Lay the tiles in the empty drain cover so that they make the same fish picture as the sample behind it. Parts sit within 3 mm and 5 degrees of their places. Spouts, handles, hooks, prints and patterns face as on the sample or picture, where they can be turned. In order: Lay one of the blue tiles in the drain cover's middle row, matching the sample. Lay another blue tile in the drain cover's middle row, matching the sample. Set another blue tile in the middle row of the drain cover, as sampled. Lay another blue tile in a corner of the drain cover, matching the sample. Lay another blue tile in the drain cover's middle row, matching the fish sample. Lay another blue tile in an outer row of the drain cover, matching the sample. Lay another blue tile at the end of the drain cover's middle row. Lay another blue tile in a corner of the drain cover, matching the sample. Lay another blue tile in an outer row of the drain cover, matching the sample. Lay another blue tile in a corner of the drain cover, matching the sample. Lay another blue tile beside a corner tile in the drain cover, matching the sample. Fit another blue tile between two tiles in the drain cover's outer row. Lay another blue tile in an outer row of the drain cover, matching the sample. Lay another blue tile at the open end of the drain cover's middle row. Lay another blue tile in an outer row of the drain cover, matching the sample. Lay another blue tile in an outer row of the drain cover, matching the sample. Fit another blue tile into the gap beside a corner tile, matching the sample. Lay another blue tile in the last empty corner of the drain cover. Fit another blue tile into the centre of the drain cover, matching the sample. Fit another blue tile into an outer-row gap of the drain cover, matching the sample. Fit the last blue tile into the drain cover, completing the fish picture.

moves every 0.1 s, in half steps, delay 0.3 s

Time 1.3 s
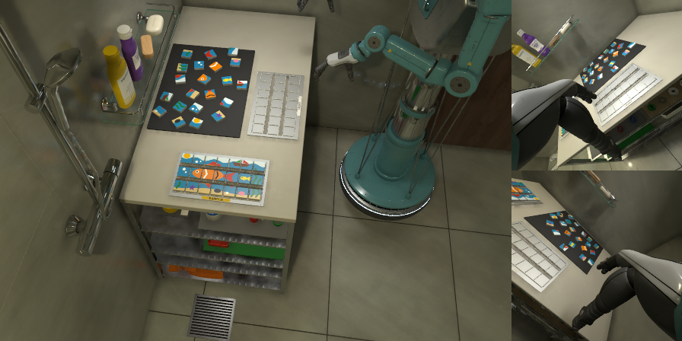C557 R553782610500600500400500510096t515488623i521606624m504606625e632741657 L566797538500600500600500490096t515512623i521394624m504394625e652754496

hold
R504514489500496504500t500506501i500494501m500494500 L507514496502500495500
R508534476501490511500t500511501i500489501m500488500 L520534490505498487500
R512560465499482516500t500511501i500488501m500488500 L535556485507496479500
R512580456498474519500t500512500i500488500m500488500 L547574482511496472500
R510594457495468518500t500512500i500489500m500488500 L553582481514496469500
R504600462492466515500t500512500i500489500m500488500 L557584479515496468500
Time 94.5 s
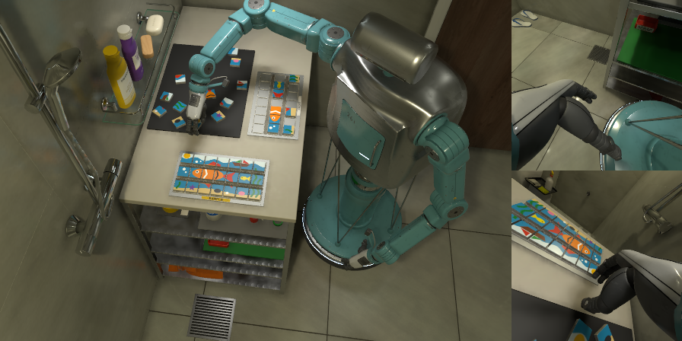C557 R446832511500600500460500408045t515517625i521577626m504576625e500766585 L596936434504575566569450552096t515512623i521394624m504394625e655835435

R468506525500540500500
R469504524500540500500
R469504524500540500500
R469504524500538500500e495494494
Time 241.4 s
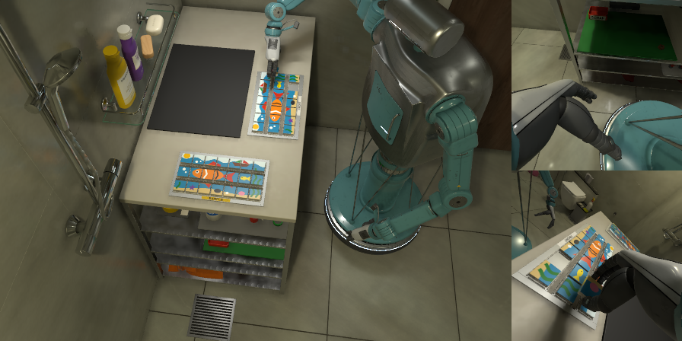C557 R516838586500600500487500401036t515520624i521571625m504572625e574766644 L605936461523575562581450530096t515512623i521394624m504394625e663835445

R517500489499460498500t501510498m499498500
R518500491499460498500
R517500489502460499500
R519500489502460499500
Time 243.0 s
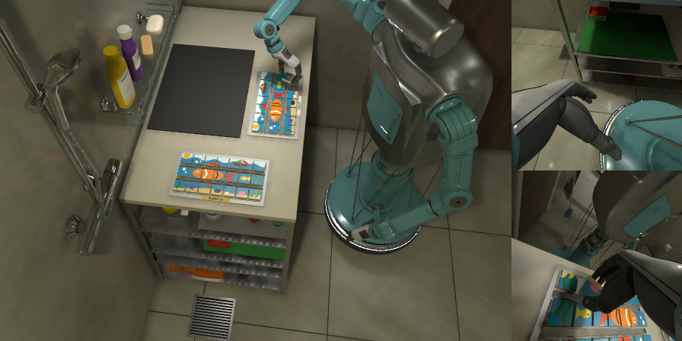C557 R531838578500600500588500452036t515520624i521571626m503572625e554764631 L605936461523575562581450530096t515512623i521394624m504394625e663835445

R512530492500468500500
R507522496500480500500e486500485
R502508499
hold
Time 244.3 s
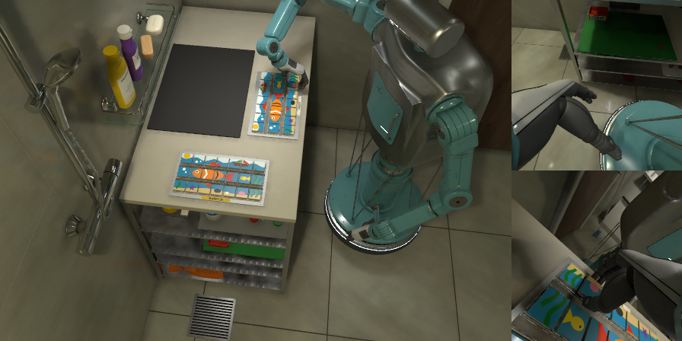C557 R535846575500600500599500488036t515520624i521571626m503572625e547766624 L605936461523575562581450530096t515512623i521394624m504394625e663835445

hold
R500502500t500505499i500496499m500499500
Rt500499500i500499500m500499500
Ri500501500m500501500
R498498501t500499500i500502500m500502500
R498480501t500498500i500503500m500503500
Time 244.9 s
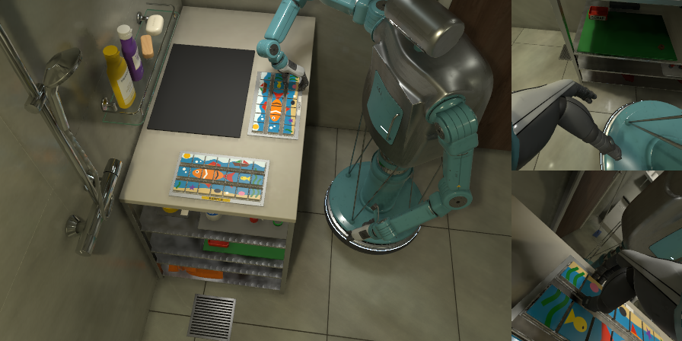C557 R535848575500600500599500488036t515520624i521571625m503572625e546766624 L605936461523575562581450530096t515512623i521394624m504394625e663835445

R502458499t500497500i500503500m500503500
R517438498t500498500i500503500m500503500
R532426498t501500500
R553424499e538478537
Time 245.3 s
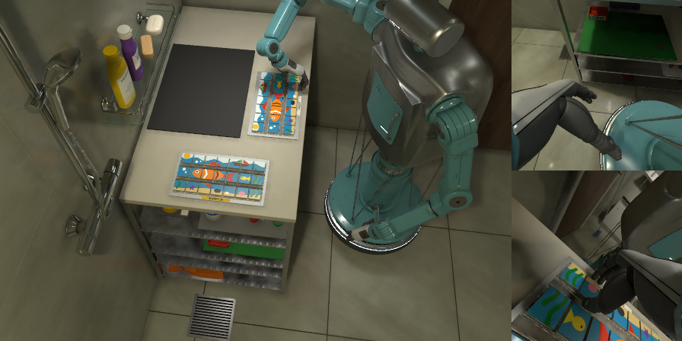C557 R535845575500600500599500488041t514518624i521574626m503574625e547766624 L605936461523575562581450530096t515512623i521394624m504394625e663835445

R571430499m501500500e540482536
R575448499e542494535
R564468500e533502526
R538484501
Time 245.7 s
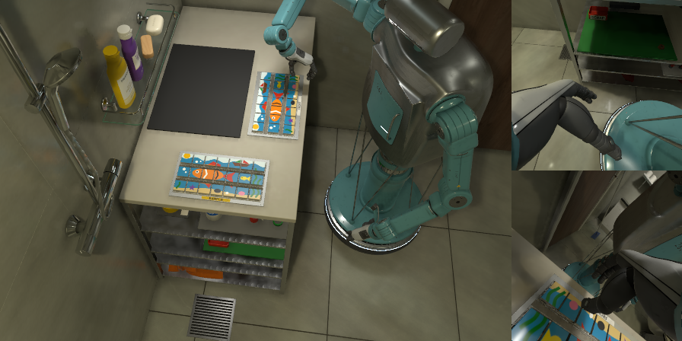C557 R544830575499600500599501488044t515517624i521576626m503576625e553762630 L605936461523575562581450530096t515512623i521394624m504394625e662835445

hold
R502500499
hold
R500500500
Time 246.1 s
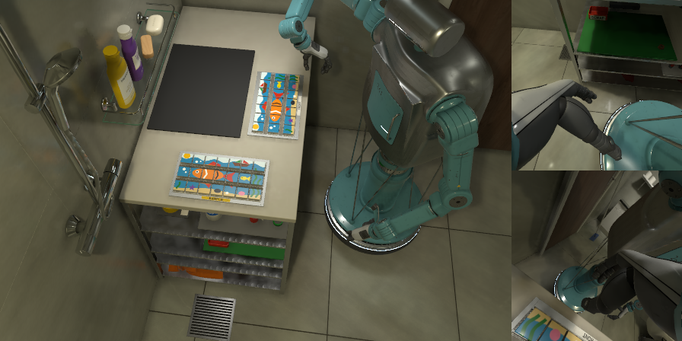C557 R555824575499600500599501488044t515517624i521576626m504576625e559761636 L606936461523575562581450530096t515512623i521394624m504394625e662835445

hold
hold
hold
hold
hold
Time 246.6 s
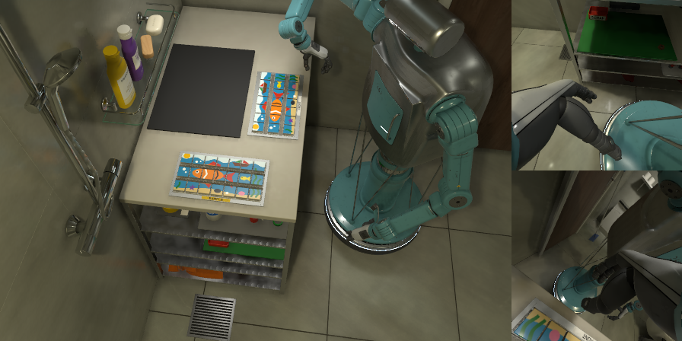C557 R555824575500600500599500488044t515517624i521576626m504576625e559761636 L605936461523575562581450530096t515512623i521394624m504394625e663835445

hold
hold
hold
hold
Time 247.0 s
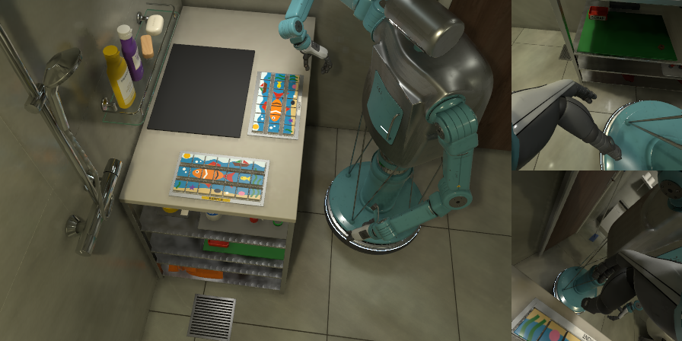C557 R555824575500600500599500488044t515517624i521576626m504576625e559761635 L605936461523575562581450530096t515512623i521394624m504394625e663835445

hold
hold
hold
hold
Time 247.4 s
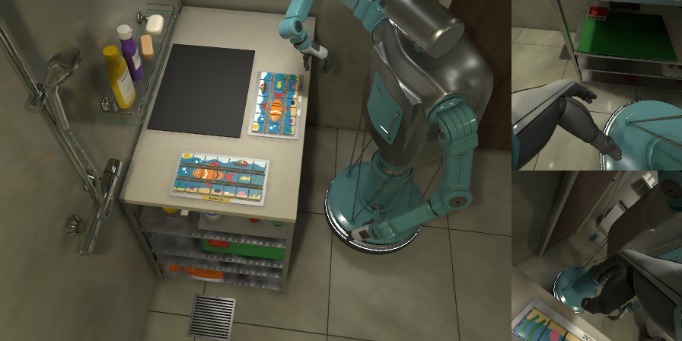C557 R555824575500600500599500488044t515517624i521576626m504576625e559761635 L605936461523575562581450530096t515512623i521394624m504394625e663835445

done
